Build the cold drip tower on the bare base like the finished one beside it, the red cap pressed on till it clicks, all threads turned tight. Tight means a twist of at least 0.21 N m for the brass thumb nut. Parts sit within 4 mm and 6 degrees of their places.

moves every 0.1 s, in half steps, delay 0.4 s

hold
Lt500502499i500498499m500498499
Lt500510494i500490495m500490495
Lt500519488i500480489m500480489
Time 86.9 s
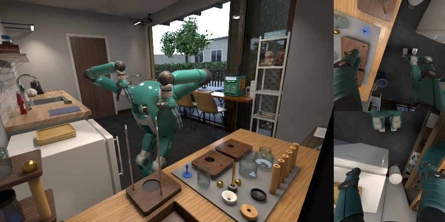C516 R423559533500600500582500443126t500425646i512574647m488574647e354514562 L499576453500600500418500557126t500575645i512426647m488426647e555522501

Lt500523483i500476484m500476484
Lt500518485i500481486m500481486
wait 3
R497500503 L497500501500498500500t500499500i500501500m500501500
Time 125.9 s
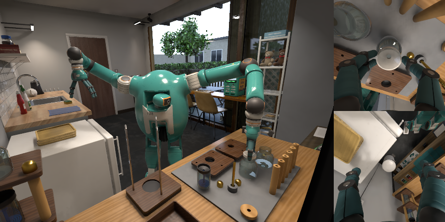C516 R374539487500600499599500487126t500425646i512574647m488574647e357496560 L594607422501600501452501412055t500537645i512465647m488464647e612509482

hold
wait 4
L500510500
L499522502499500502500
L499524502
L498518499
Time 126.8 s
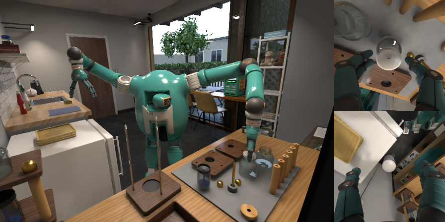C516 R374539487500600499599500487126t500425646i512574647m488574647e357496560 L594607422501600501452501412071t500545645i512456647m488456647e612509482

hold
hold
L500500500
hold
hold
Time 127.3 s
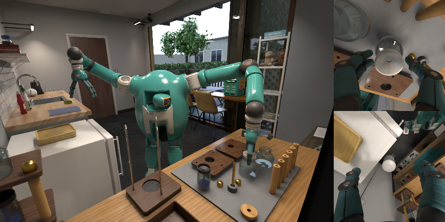C516 R374539487500600499599500487126t500425646i512574647m488574647e357496560 L594611422500600500452500412071t500545645i512456647m488456647e612510481

Lt500495500i500505500m500505500
hold
Lt500495500i500505500
Lt500495500i500505500m500505500
Lt500495500i500505500m500505500
Lt500495500i500505500m500505500
Lt500495500i500505500m500505500
Lt500495500i500505500m500505500
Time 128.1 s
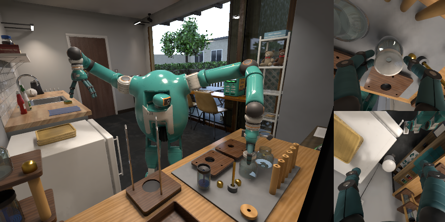C516 R374539487500600499599500487126t500425646i512574647m488574647e357496560 L594611422500600500452500412063t500540645i512460647m488460647e612511481

Lt500495500i500505500m500505500
Lt500501500i500505500m500506500
Lt500499500i500501500m500501500
Lt500493499i500505499m500505499
Lt500485497i500508498m500509498
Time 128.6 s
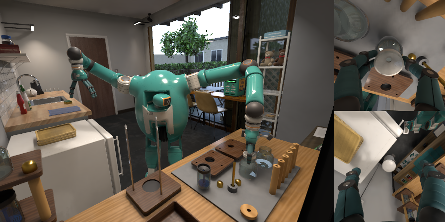C516 R374539487500600499599500487126t500425646i512574647m488574647e357496560 L594611422500600500452500412049t500533645i512467647m488467647e612511481

Lt500481495i500512497m500513497
L500488500t500483495
L500464500t500482495i500513497m500515496e503486512
L488438501500504500500e504478520
L466422506500512500500
L448418511500518500500
L437416513500522500500
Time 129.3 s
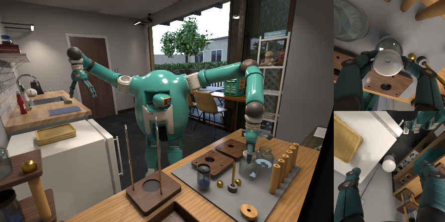C516 R374539487500600499599500487126t500425646i512574647m488574647e357496559 L594611422500600501452501412044t500531645i512470647m488469647e612510481

L431416510500526500500
L431418512502526501500
L431418512502524501500
L431416512500524500500
L428414513500526500500e477470487
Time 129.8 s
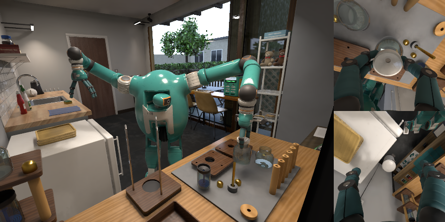C516 R374539487500600499599500487126t500425646i512574647m488574647e357496559 L583590424500600500441500419044t500531645i512470647m488469647e613505487

L428416513502526501500e473466481
L430416514502524501500e470464479
L431420512500524500500
L431416512500524500500
L431418512502524501500
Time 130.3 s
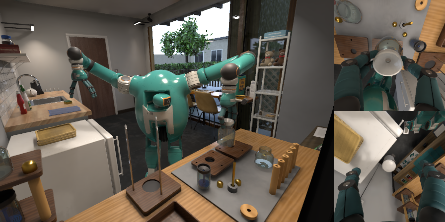C516 R374539487500600499599500487126t500425646i512574647m488574647e357496560 L564567427500600500423500436044t500531645i512470647m488469647e610499485

L429416511500526500500
L430416514500526500500
L432418513500524500500e452458484
L435424512499522502500e449456487
L445436510501520503500
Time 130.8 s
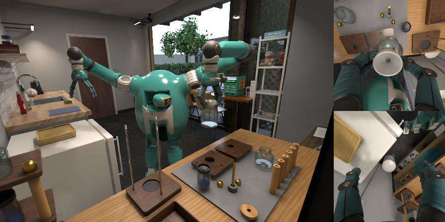C516 R374539487500600499599500487126t500425646i512574647m488574647e357496560 L545545430500600500411500455044t500531645i512470647m488469647e601489479

L462454507502514501500
L480474504500508500500
L493488501
L500496500500500500500
L500500500
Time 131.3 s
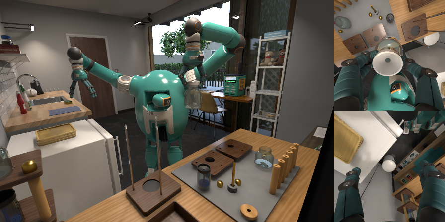C516 R374539487500600499599500487126t500425646i512574647m488574647e357496560 L527523433500600500403500477044t500531645i512470647m488469647e588478474

hold
hold
B500500499
B501499491
B502498476
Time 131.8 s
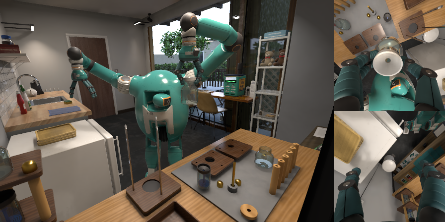C516 R374539487500600499599500487126t500425646i512574647m488574647e357496560 L524520434500600500402500480044t500531645i512470647m488469647e586477473

B504496459
B506495446
B507495438
B506494434
B506494437
